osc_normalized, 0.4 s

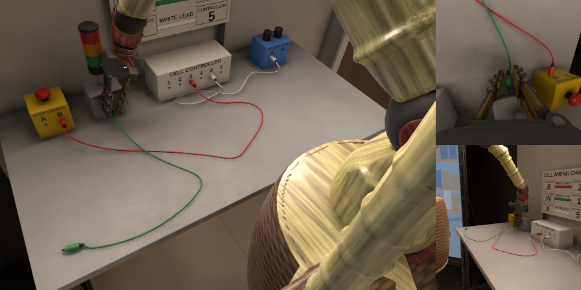R 725 227 64, 0 31 -95, 0 95 31, 24. Base. Camera -58 388 729, 56 -39 -73, -51 -85 7

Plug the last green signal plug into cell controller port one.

[-0.013, -0.010, 0.028, 0.000, 0.000, 0.000, 0.58, 0.000, 0.000, 0.000]
